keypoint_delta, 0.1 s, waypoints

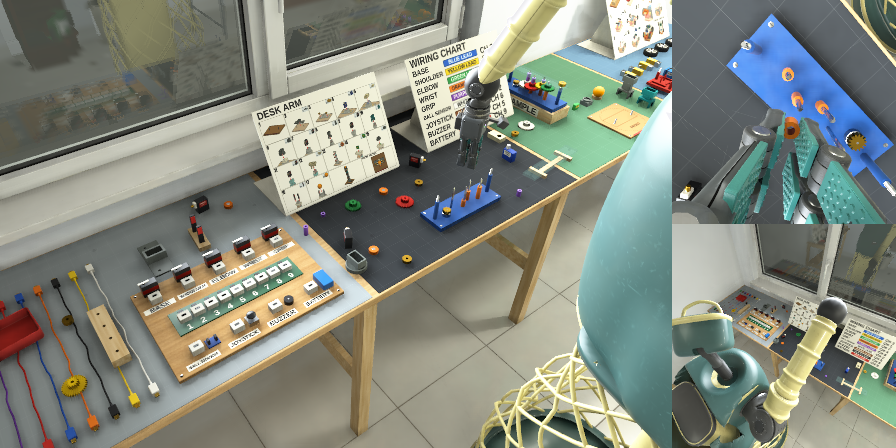R 366 875 1258, 1 100 0, -44 1 -90, 12. Base. Camera 1017, 0 66 75, 100 0 0

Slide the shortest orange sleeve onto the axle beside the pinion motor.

R456513458494501493501501507 B500500500
